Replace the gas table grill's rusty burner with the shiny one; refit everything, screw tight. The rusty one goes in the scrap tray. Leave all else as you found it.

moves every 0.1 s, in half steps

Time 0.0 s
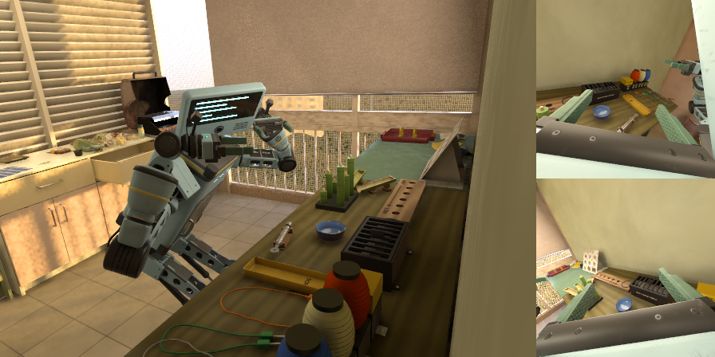C519 R482555493597510520520501402110e399616454 L503567590529513405404500471110e515621681

hold
L507506501503500501500
L519516502505502502500
L539530505511502503500
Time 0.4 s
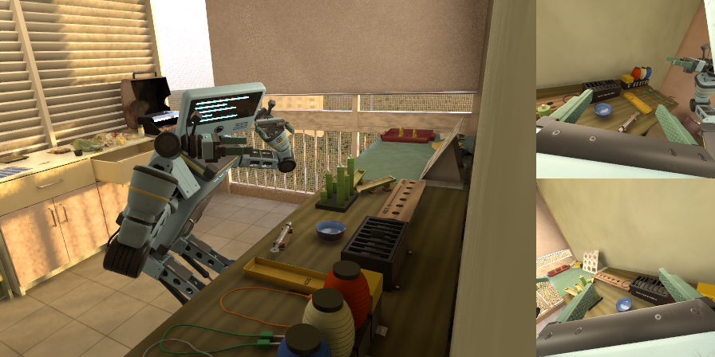C519 R482555493597510520520501402110e399616454 L506570590528516405404500472110e514622681

L556544507518504504500
L565554509521506505500
L568556510521504505500
L556546507517504502500
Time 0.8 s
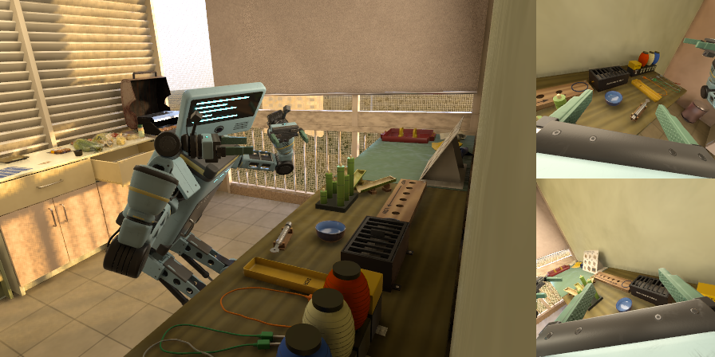C519 R482555493597510520520501402110e399616454 L519581592524531408403500475110e511627686

L539532505513502503500
L521516502507500501500
L508506503503500501500
hold
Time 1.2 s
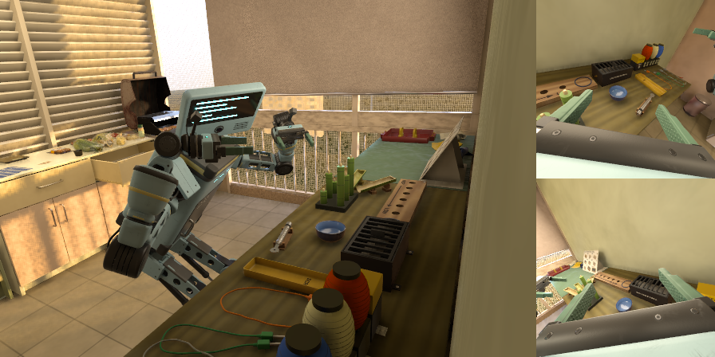C519 R482555493597510520520501402110e399616454 L523584592523535409403501476110e510627688

L500498500
hold
R500496500 L499496498
R498490501e497490499 L500490500e499488503
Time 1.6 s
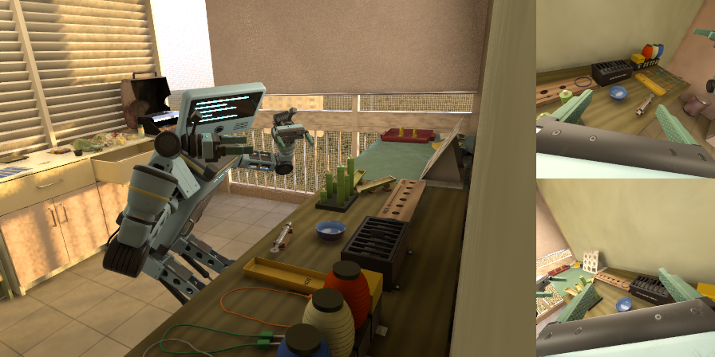C519 R482555493597510520520501402110e398616454 L523584592523535409403501476110e510627687

R498480501e496480502 L498480501e496476505
R498470501e494470501 L498470501e492466506
R498462501e492462502 L498462501499500498500e492458506
R500456500e489452501 L500456500e496454505
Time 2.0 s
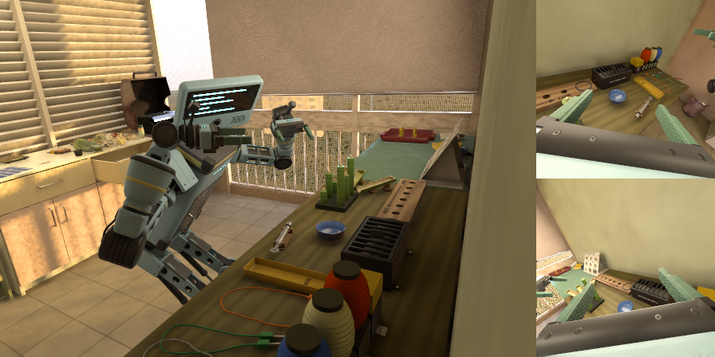C519 R482547493597509520520501402110e397609454 L523576593523534409403501476110e509620688

R500452500499500498500e484446499 L500452500e498450501
R499456498e485452501 L500456500e497454499
R500460500e492458502 L500460500e494458501
R500458500e494456501 L500458500e495456503
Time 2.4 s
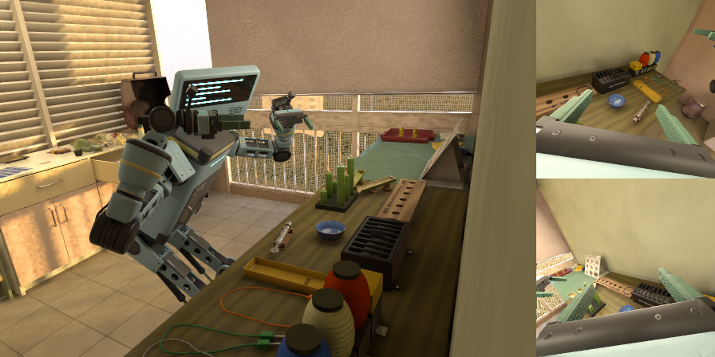C519 R482538493598509520520501402110e394598454 L523566592523534409403501476110e509610689

R500458500e491454500 L500458500e496454502
R498464501e494460501 L500464500e495462503
R500462500e494460501 L500462500e495460503
R500462500e494458501 L501460502e495460503
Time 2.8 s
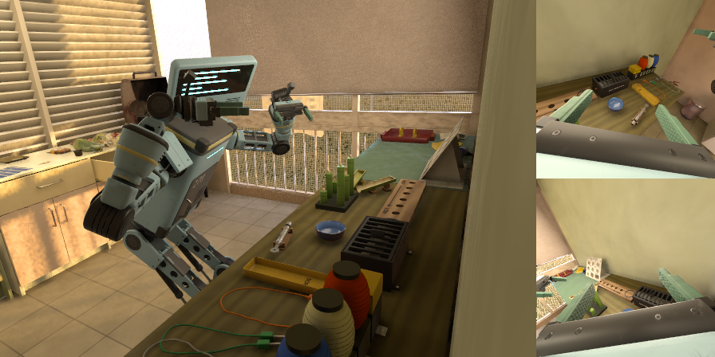C519 R481529493598509520520501402110e392588454 L523557592523534409403501476110e508601689

R500462500e494460501 L501462502e495460503
R500462500e494460501 L500462500e495460503
R498458501e492456502 L500458500e496456500
R498458501e494456501 L498458501e494456501
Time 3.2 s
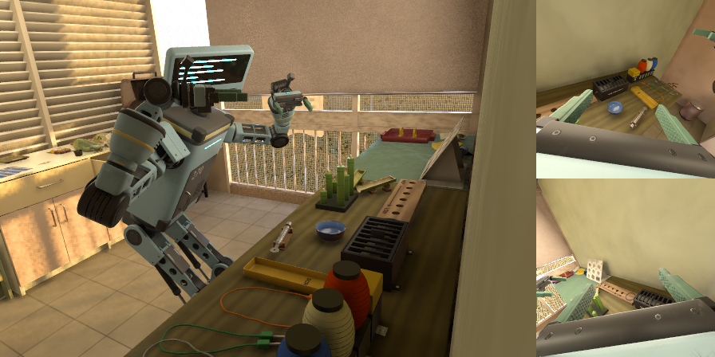C519 R481520493598509520520501402110e391579455 L523548593523534409403501476110e507591690

R498456501e492456502 L498458501e493454504
R500456500e492454502 L500456500e493454504
R500458500e492458502 L500458500499500498500e491454505
R498460501e492458502 L497460499e491456505
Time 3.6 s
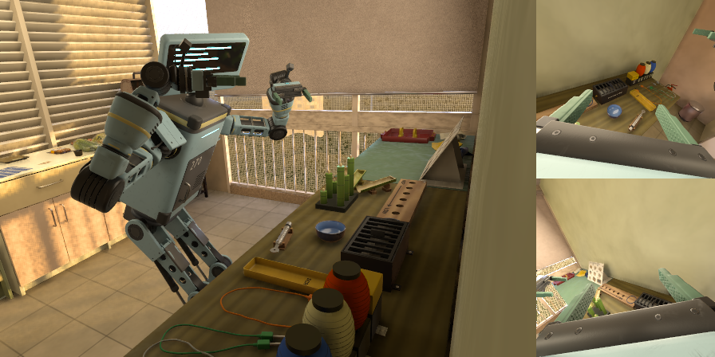C519 R481510493598509520520501402110e389569455 L523539593523534409403502476110e505581690

R498462501e492462502 L498462501e490458503
R499462498499500498500e490462503 L498462501e488458504
R499460498e488458504 L500460500e488454504
R498462501e488458504 L500462500e487456505
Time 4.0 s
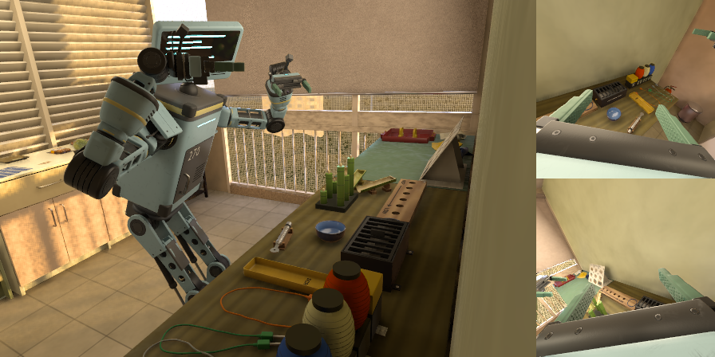C519 R481502493598508520520500402110e387559456 L523530593523534409403502476110e503572691

R499462503e488454504 L500462500e484456504
R501462502e487454505 L500462500e482454505
R502466499e484452504 L500466500e480454506
R504474498501500502500e485460506 L503476501e477460507
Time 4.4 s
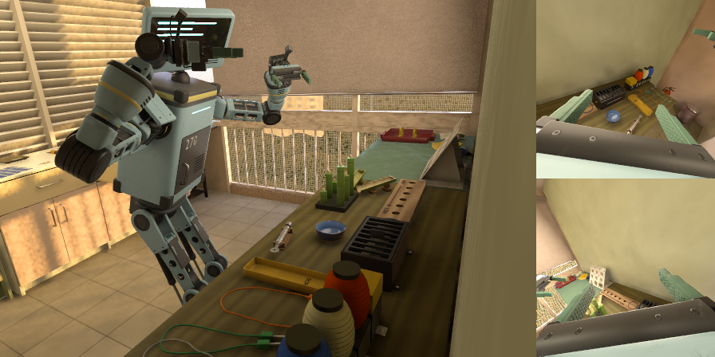C519 R481495493598508520520500402110e384549456 L522523593523534409403502476110e499562692

R506484499e489470505 L504484500501500502500e474468507
R506494499501500502500e491480505 L506494499e482480505
R508504498e496492502 L505506497501500502500
R505506497501500502500e500498500
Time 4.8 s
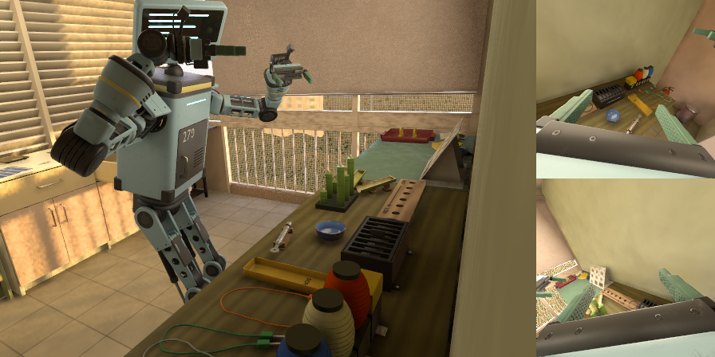C519 R483494493597510521521501402110e382545457 L524523592522535409403500476110e495558694

Re497496499
hold
R496496502
L498496501
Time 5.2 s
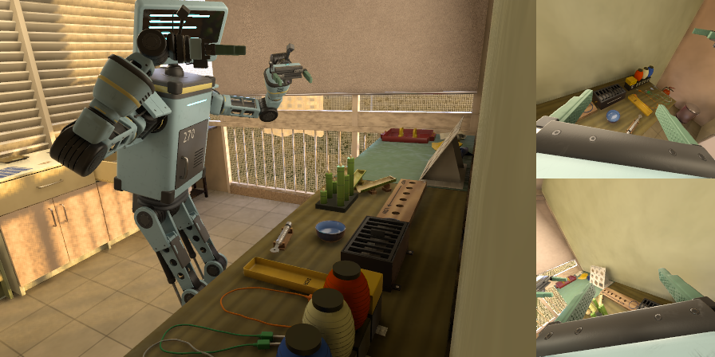C519 R482493493597509520520501402110e382545457 L523522592523535409403501476110e495558693

B502497500
B505493499
B508489499
B511485498
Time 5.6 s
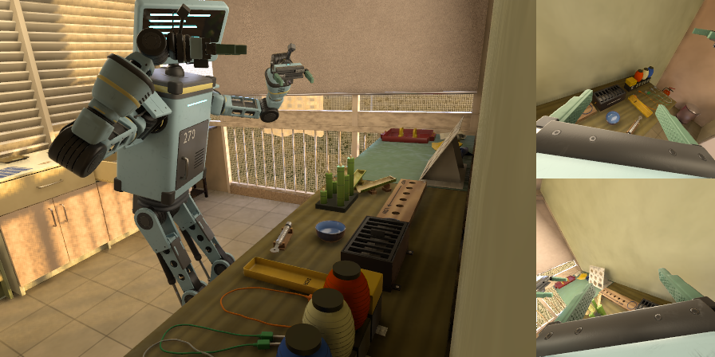C519 R483493489597509520520501402110e383545454 L525522588522535409403501476110e496558690

B514480498
B516477497
B518474497
B520471497
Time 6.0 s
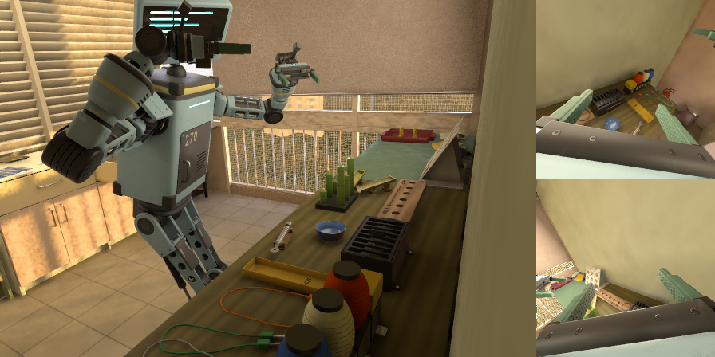C519 R487493476598509519519501402110e386545443 L529522575522535409403501477110e501558678

B522468497
B524466496
B525465496
B526464496
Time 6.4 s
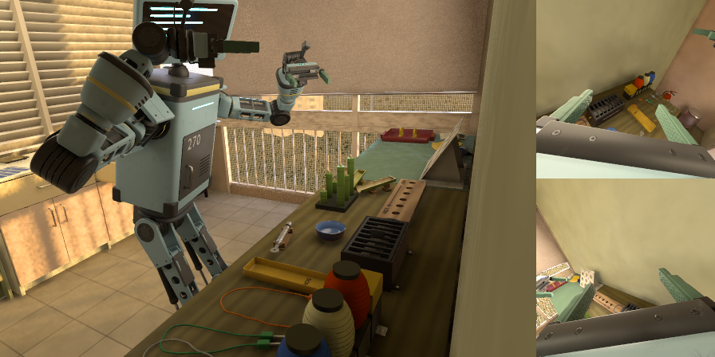C519 R492493457598509518518501402110e390545427 L536522556521535408402501478110e508558660

B526463496
B526462495
B526462495
B526463496
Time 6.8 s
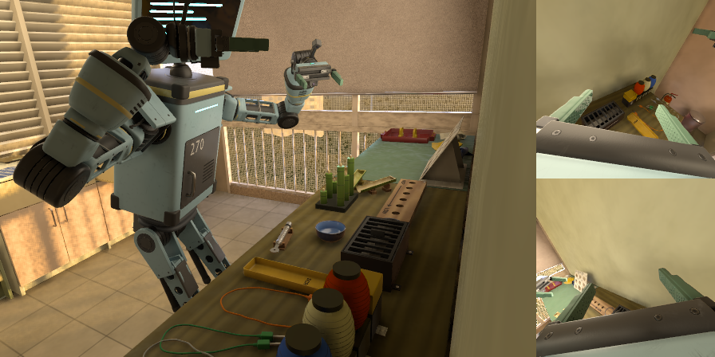C519 R497493437598509517517501401110e395545408 L542522535519535408402501480110e516558640

B525464497
B524466496
B522469496
B521471497
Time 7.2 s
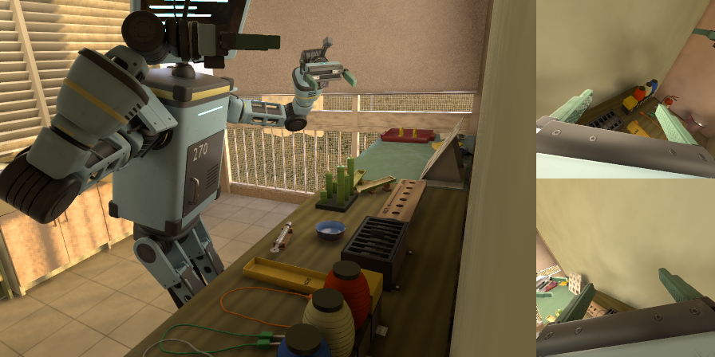C519 R502493419598509516516501401110e399545391 L548522517518535408402501481110e523558621

B519474497
B516477497
B513481498
B511484499
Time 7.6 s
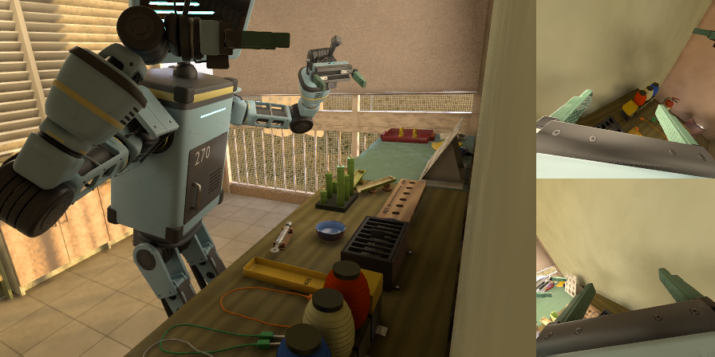C519 R505493407598509515515501401110e402545379 L551522505518535408402501482110e528558609

B508488499
B505493499
hold
hold
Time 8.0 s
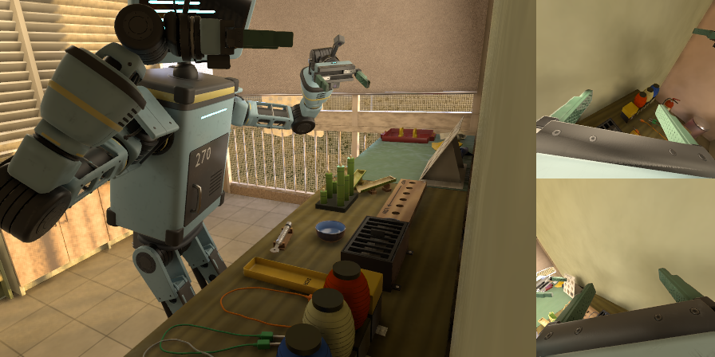C519 R505493404598509515515501401110e403545375 L552522501517535408402501482110e529558604

hold
hold
hold
L504514495503496501460
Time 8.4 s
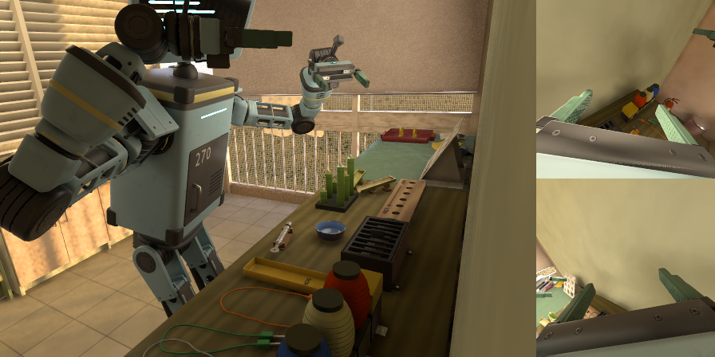C519 R505493405598509515515501401110e403545375 L552522502518535408402501481110e529558605

L508532494503492501460
L514556488505486502460
L520578483508480503460
L525592478510476502460
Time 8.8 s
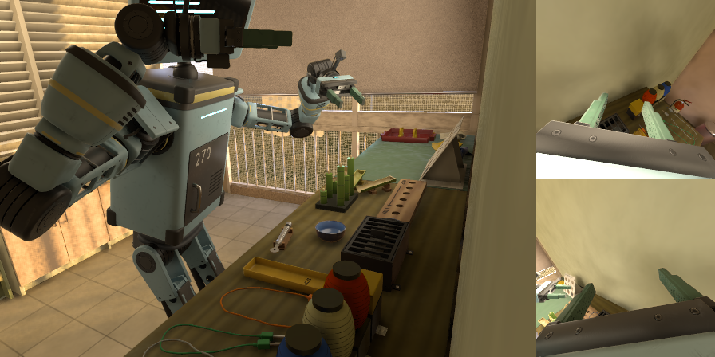C519 R505493405598509515515501401110e403545375 L556536499528539412405501470053e528562605

L524600476511474503473
L524604476509472504500
L525606478509472504500
L525606478510472506500
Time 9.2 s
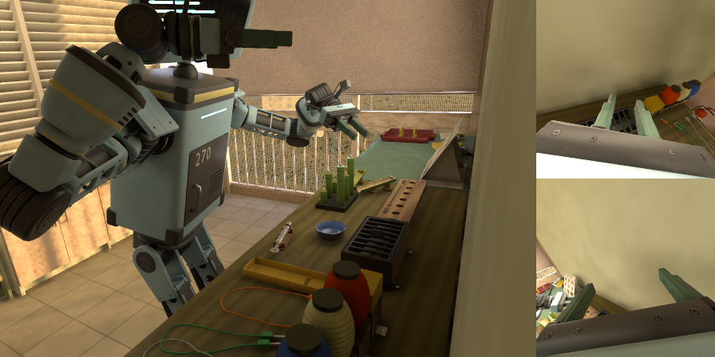C519 R505493405598509515515501401110e403545375 L560556494542546421412501453033e526571602

L525604478510472506500
L525604478510472506500
L523604479510472506500
L523604479508472507500
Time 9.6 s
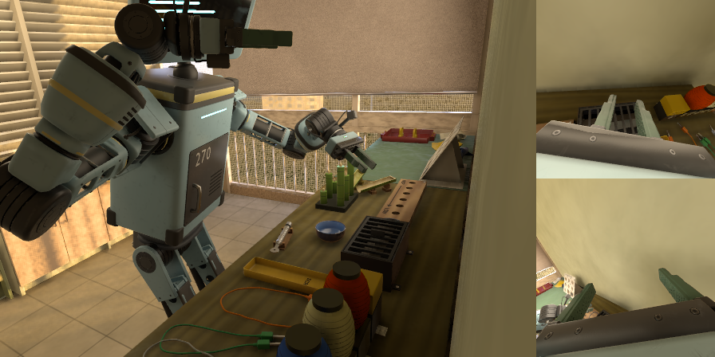C519 R505493405598509515515501401110e403544375 L566581489556554437425500434033e522582594

L523604479508472507500
L523604479508472507500
L521602480506474508500e487524457
L519592481506476508500e518480473
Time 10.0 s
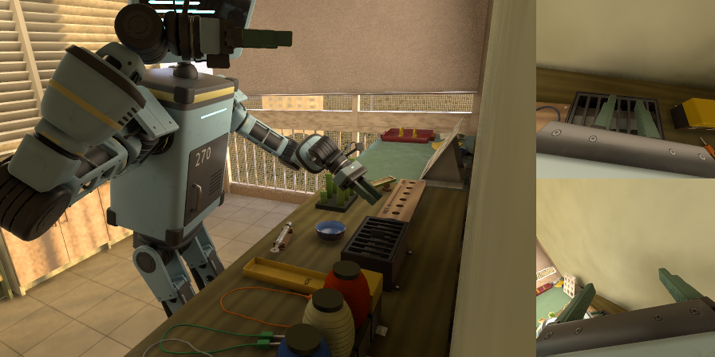C519 R505493405598509515515501401110e403544375 L570601485563560450438500422033e518590584

L519578484505478506500e539446480
L515558490503482505500e532452484
L509538495502488504500e517474485
L504518498e507490492
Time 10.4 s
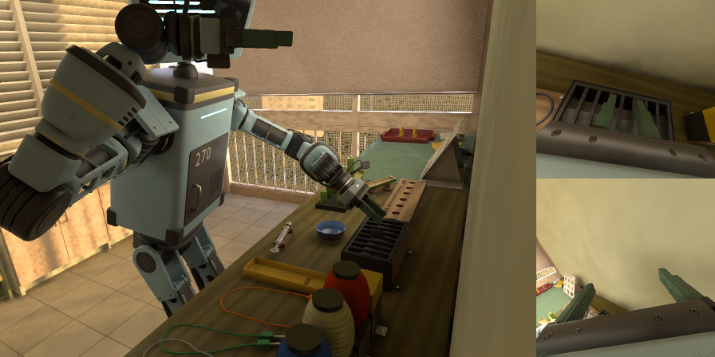C519 R505493405598509515515501401110e403545375 L574615482566564461449500414033e524581580

hold
hold
hold
L496510502e502496504
L495520503501502502500e504494507
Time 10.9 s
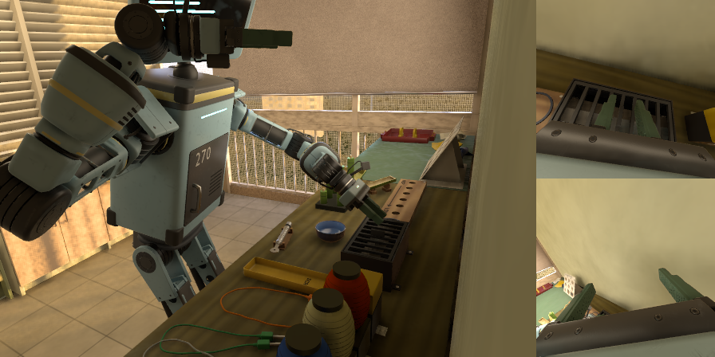C519 R505493405598509515515501401110e403545375 L573616482566564461449500414033e525581580

L496526505e505490506
L496528505e507486505
L497526504e510482502
L498526501e511482499
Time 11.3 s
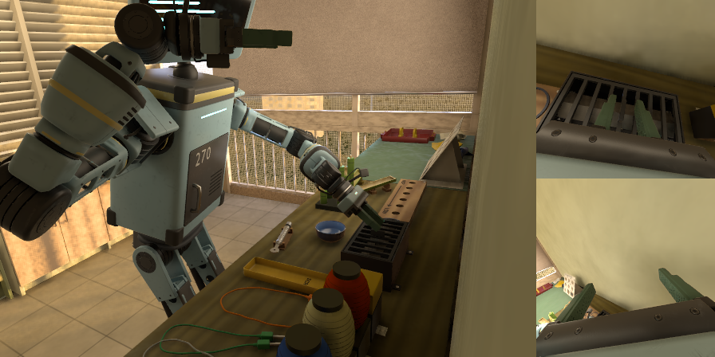C519 R505493405598509515515501401110e403545375 L572622483565565461448500414033e526578581

L500522500e510482497
L500518500e507482496
Le504488498
L500504500
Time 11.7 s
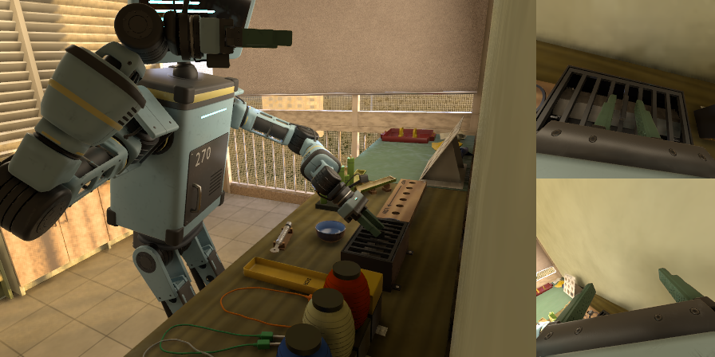C519 R505493405598509515515501401110e403545375 L572626483565565461448500414033e528575580

hold
hold
L500500500498500501467
hold
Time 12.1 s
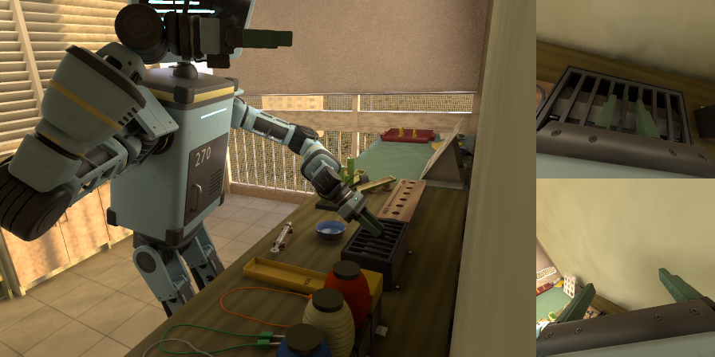C519 R505493405598509515515501401110e403545375 L572626483565565461448500414033e528575580

L500500500500500500500
hold
hold
hold
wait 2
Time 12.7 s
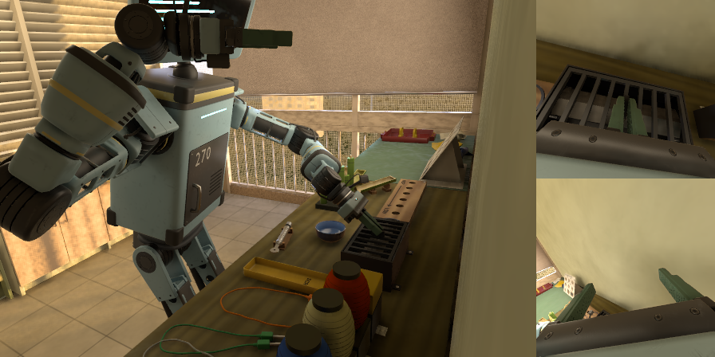C519 R505493405598509515515501401110e403545375 L572626483565565460448500414008e528575580

R506512508499498503463 L500486500
R514524518498494505500 L500472500
R524540530499490507500 L502452499
R533556542498488510500 L502440504
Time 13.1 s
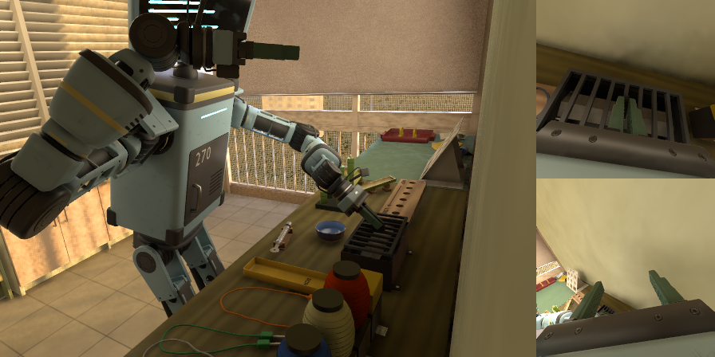C519 R508498408597513519519501402079e403544375 L573621483565565461448500414008e529573581

R540570551496486513500 L511432521499494498500e514466518
R544578556495484516500 L526430543499484498500e514462527
R547582557495482516500 L543452570500476500500e506474538
R547582557495482516500 L555480589500472500500e499488546
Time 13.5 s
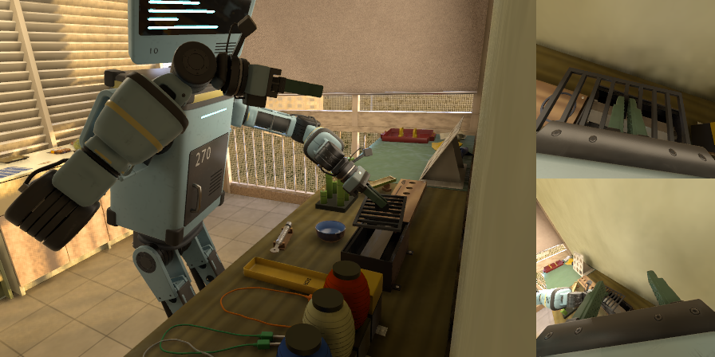C519 R519517421592526531532501405073e414549375 L579608495570565470460500408008e531566586

R545580558495482516500 L557496599499468498500e495494547
R544578559495484516500 L558498600499466498500e495496543
R542578555494484514500 L557496599500468500500e493494539
R544580554494484514500 L557496599500468500500e494492537
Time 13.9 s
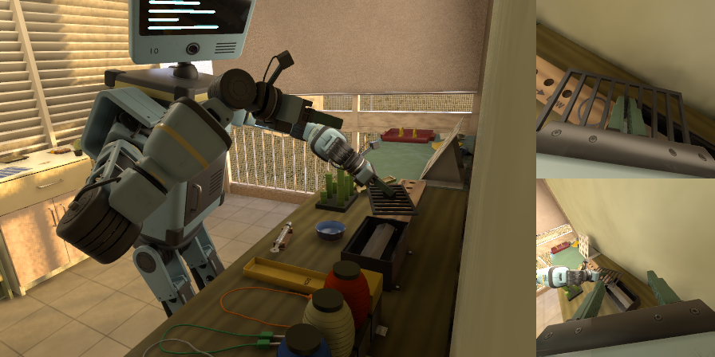C519 R529534434583537541544501410073e428558377 L593608516575565488484500401008e530565596

R544580554492482515500 L556496600499466498500e494492532
R544582556491482514500 L554500600500468500500e494494528
R543578557491484514500 L555504598500468500500e494496523
R542580555491484514500 L552516592500470500500e494502514
